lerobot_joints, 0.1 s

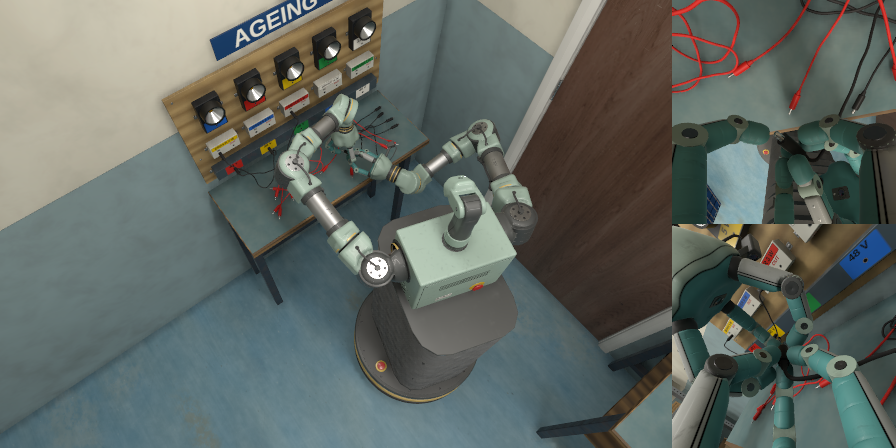R joints 82 18 -116 115 -18 -74 -54, 536 114 931, 71 69 9, 21 -9 -97, 7, tips 0 -12 146, 10 6 147, -9 6 146. L joints 108 26 -106 86 -104 101 -28, 549 132 928, 0 -1 -100, 59 -81 1, 32, tips 0 23 133, 20 -11 133, -23 -13 133. Torso joints 264. Base. Camera -379 426 2298, 44 -11 -89, -31 -95 -3
{"right_j1.pos": 81.5, "right_j2.pos": 18.2, "right_j3.pos": -115.6, "right_j4.pos": 114.7, "right_j5.pos": -18.3, "right_j6.pos": -74.1, "right_j7.pos": -54.0, "right_grip.pos": 5, "right_thumb_x.pos": 0.0, "right_thumb_y.pos": -12.2, "right_thumb_z.pos": 146.3, "right_index_x.pos": 9.8, "right_index_y.pos": 6.1, "right_index_z.pos": 146.6, "right_middle_x.pos": -9.3, "right_middle_y.pos": 6.0, "right_middle_z.pos": 146.5, "left_j1.pos": 108.2, "left_j2.pos": 25.7, "left_j3.pos": -105.7, "left_j4.pos": 85.6, "left_j5.pos": -104.3, "left_j6.pos": 100.6, "left_j7.pos": -28.4, "left_grip.pos": 22, "left_thumb_x.pos": 0.0, "left_thumb_y.pos": 22.6, "left_thumb_z.pos": 132.7, "left_index_x.pos": 20.1, "left_index_y.pos": -11.5, "left_index_z.pos": 132.6, "left_middle_x.pos": -22.6, "left_middle_y.pos": -12.7, "left_middle_z.pos": 133.0, "t1.pos": 263.8, "forward.pos": 0.0, "left.pos": 0.0, "turn_left.pos": 0.0}

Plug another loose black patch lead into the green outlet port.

{"right_j1.pos": 81.5, "right_j2.pos": 18.2, "right_j3.pos": -115.6, "right_j4.pos": 114.7, "right_j5.pos": -18.2, "right_j6.pos": -74.2, "right_j7.pos": -54.1, "right_grip.pos": 0, "right_thumb_x.pos": 0.0, "right_thumb_y.pos": -5.9, "right_thumb_z.pos": 143.3, "right_index_x.pos": 1.5, "right_index_y.pos": 0.2, "right_index_z.pos": 141.6, "right_middle_x.pos": -1.2, "right_middle_y.pos": 0.8, "right_middle_z.pos": 141.6, "left_j1.pos": 109.0, "left_j2.pos": 25.9, "left_j3.pos": -106.0, "left_j4.pos": 84.1, "left_j5.pos": -103.9, "left_j6.pos": 101.5, "left_j7.pos": -30.5, "left_grip.pos": 20, "left_thumb_x.pos": 0.0, "left_thumb_y.pos": 22.5, "left_thumb_z.pos": 132.7, "left_index_x.pos": 20.3, "left_index_y.pos": -12.0, "left_index_z.pos": 133.1, "left_middle_x.pos": -19.2, "left_middle_y.pos": -11.0, "left_middle_z.pos": 132.9, "t1.pos": 263.9, "forward.pos": 0.0, "left.pos": -0.1, "turn_left.pos": 0.0}
